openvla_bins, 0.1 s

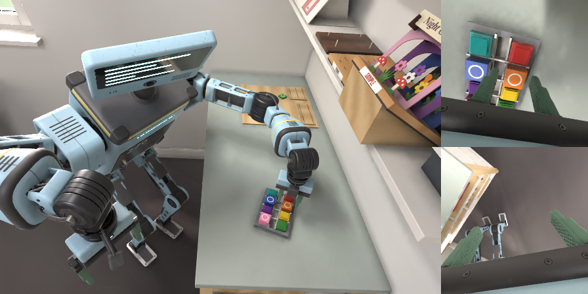R -227 232 585, -5 72 70, -63 52 -58, 110. L 239 189 966, -4 72 69, 94 27 -22, 50. Base. Camera 856, 5 -72 -70

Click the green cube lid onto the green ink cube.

128 128 128 128 128 128 255 132 113 139 128 124 124 117 128 128 128
